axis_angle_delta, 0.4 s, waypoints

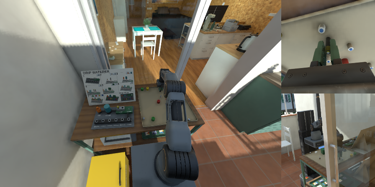R 659 -123 46, 1 0 -100, -3 -100 0, 13. Base. Head -7 47. Camera 19 157 693, 68 -8 -73, -12 -99 0

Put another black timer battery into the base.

position: -0.8 1.3 1.5; gripper: 0.0
base: 0.0 0.0 0.0
